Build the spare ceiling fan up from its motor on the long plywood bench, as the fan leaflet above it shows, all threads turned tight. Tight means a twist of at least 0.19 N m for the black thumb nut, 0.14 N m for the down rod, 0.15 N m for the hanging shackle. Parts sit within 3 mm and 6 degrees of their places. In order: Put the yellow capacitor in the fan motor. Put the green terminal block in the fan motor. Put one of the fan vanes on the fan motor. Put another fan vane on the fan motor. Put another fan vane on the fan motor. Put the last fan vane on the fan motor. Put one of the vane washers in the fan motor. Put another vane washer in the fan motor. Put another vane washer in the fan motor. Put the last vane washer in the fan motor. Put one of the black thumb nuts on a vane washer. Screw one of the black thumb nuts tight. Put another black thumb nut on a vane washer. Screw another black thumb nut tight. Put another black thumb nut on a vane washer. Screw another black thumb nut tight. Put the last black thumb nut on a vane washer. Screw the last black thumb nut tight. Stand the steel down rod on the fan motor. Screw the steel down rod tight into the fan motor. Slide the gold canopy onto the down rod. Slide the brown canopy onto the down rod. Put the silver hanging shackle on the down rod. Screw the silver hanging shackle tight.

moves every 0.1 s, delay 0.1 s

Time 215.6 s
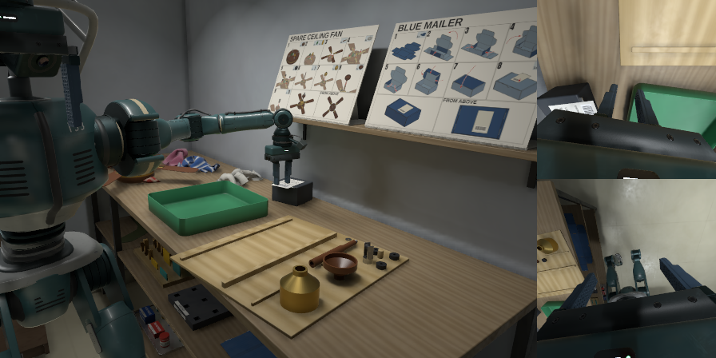C515 R429517359501600500431501428110e356475354 L513591561500600500413500450032e437542557

L542500453500503500500e543499486
L542500453500503500500e545500482
L542500453500503500500
L542500453500504499500
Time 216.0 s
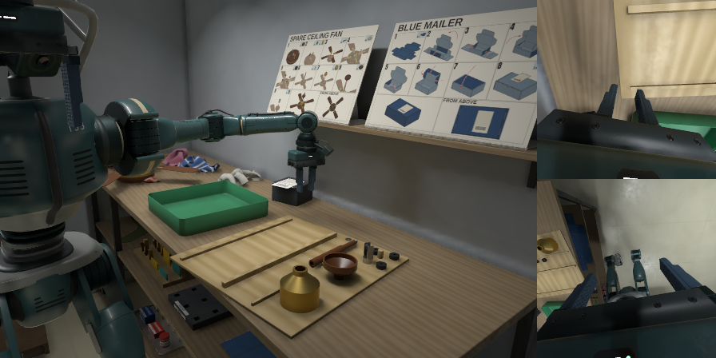C515 R429516359501600500431501428110e355475354 L531591541499600500411499454032e455541551

L542501453500504499500
L541505454499503499500
L539510456499503500500
L533517462
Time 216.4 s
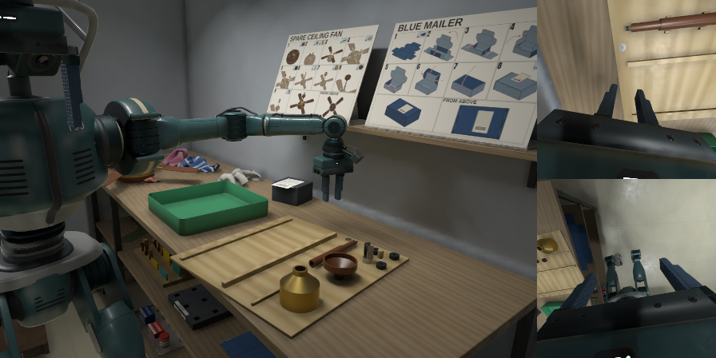C515 R429517359501600500431501428110e355475354 L549592521500600500409500458032e474538539

L527524469500502499500
L520532479
L514537485500501500500
L508537491500501500500
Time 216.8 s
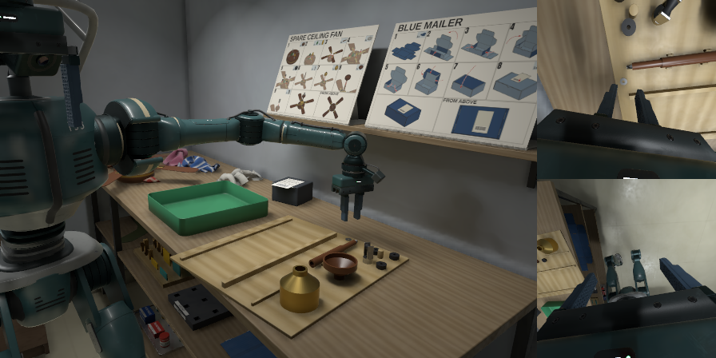C515 R429517359501600500431501428110e355475354 L559604509500600500408500461032e486538525

L504532496
L501518499
L500506500
L500500500
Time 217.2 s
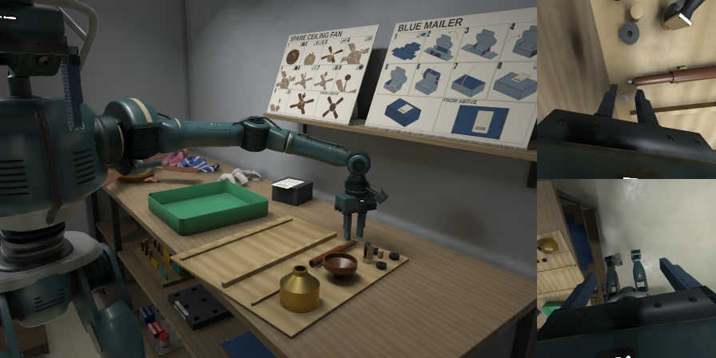C515 R429517359501600500431501428110e355475354 L561614507500600500408500461032e489541520

hold
hold
hold
L500500501
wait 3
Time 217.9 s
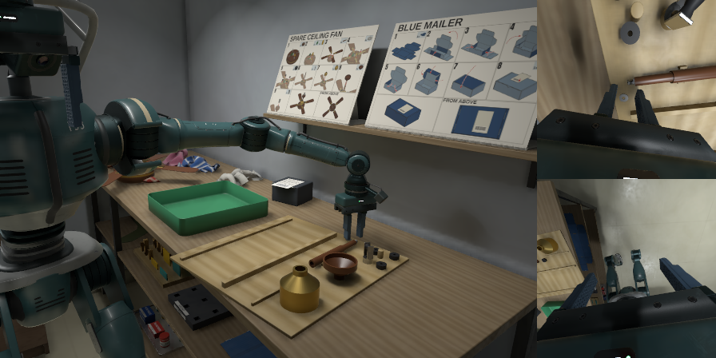C515 R429517359501600500431501428110e355475354 L561614508500600500408500461032e489541520

L495500511
L492500521
L494500517
L498500505
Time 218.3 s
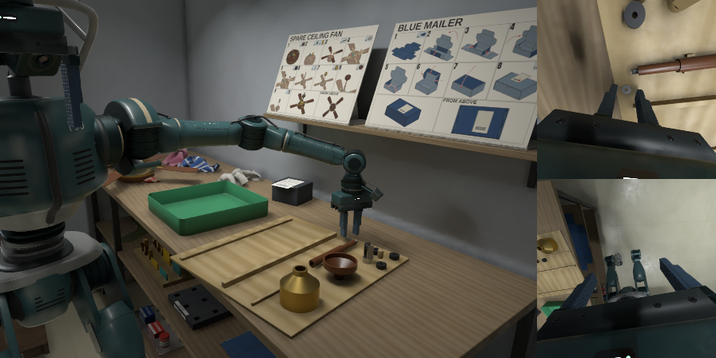C515 R429517359501600500431501428110e355475354 L559614513500600500408500461032e487541523

hold
hold
L500509499
L500516498
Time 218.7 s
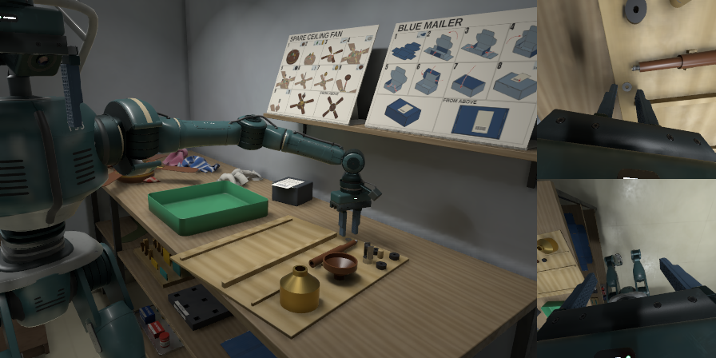C515 R429517359501600500431501428110e355475354 L559616513500600500408500461032e487541523

L500513498
hold
L500502500
hold
L500502500500500500468
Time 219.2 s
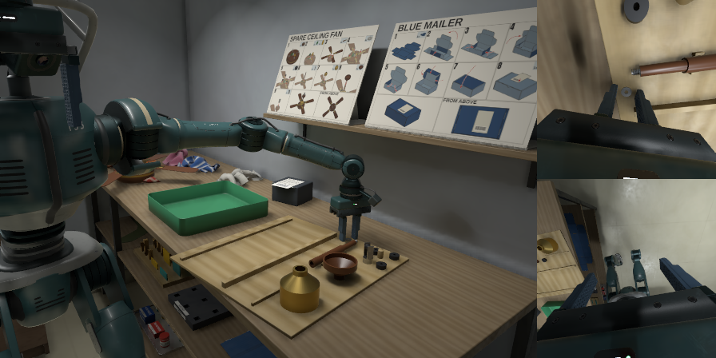C515 R429517359501600500431501428110e355475354 L559618513500600500408500461032e488542522

hold
hold
hold
L500503500
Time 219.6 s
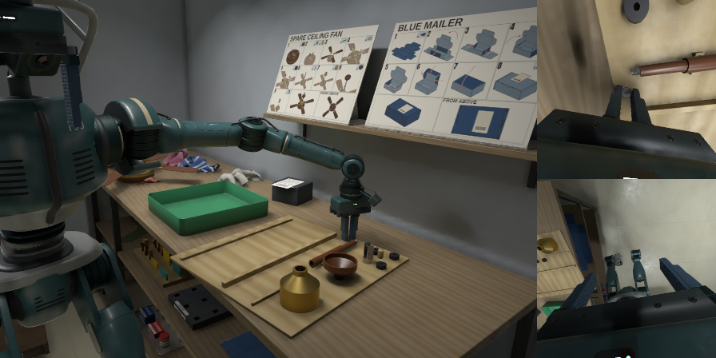C515 R429517359501600501431501428110e355475354 L559618513500600500408500461016e488542522

hold
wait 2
L500486500
L499468499
L494454496
